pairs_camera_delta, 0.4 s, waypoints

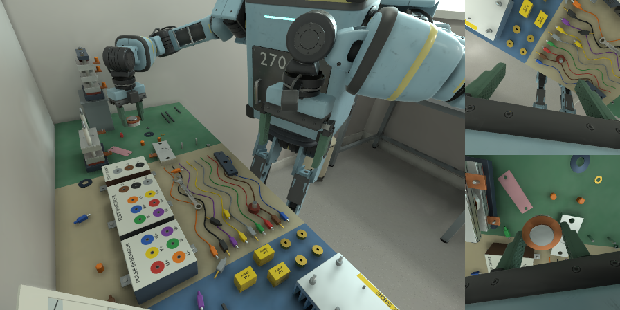R -355 -125 859, -3 82 57, 62 -43 66, 55. L 114 -12 489, -4 82 56, -78 -38 50, 110. Base. Camera 529, 4 -82 -56

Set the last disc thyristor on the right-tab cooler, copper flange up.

R: position x=-83 y=+27 z=-43 rotation rx=-0.7 ry=+10.9 rz=+7.7 grip=-10 | L: position x=+0 y=+0 z=+0 | base forward=+0 left=+0 turn_left=+0.0
